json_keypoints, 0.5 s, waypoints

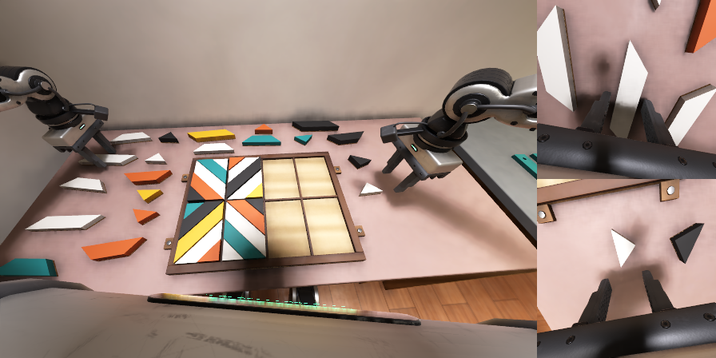R 383 -282 61, 0 0 -100, 98 20 0, 45. L 433 507 25, 0 0 -100, -100 -5 0, 45. Base. Head 4 55. Camera 112 5 415, 57 4 -82, 7 -100 0
{"right": {"points": [383.3, -281.9, 180.8, 351.4, -289.1, 60.8, 415.4, -275.8, 60.8]}, "left": {"points": [433.7, 507.6, 144.5, 400.8, 505.5, 24.6, 465.7, 508.6, 24.4]}, "base": [0.0, 0.0, 0.000], "head": [0.070, 0.959]}

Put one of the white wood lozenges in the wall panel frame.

{"right": {"points": [383.2, -281.9, 180.9, 351.2, -289.1, 61.0, 415.3, -275.8, 60.9]}, "left": {"points": [432.3, 507.4, 144.3, 422.4, 506.4, 24.3, 442.4, 507.3, 24.3]}, "base": [-0.1, 0.0, 0.000], "head": [0.069, 0.958]}
